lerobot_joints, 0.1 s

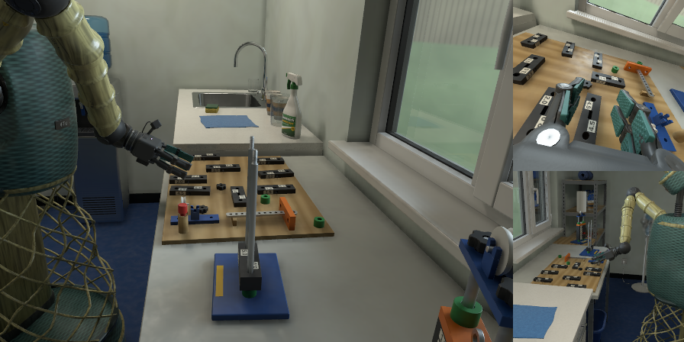R joints 122 19 42 143 15 75 134, 596 18 102, 85 29 -45, 32 -95 0, 58. Torso joints 619. Base. Camera 1065 -972 494, -23 91 -35, 97 26 4
{"j1.pos": 122.5, "j2.pos": 18.6, "j3.pos": 42.1, "j4.pos": 143.2, "j5.pos": 14.7, "j6.pos": 75.2, "j7.pos": 133.8, "grip.pos": 52, "t1.pos": 619.2, "forward.pos": 0.0, "left.pos": 0.0, "turn_left.pos": 0.0}

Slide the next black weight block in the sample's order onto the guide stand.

{"j1.pos": 121.8, "j2.pos": 18.5, "j3.pos": 41.8, "j4.pos": 142.8, "j5.pos": 14.1, "j6.pos": 75.3, "j7.pos": 133.8, "grip.pos": 52, "t1.pos": 618.9, "forward.pos": 0.0, "left.pos": 0.0, "turn_left.pos": 0.0}
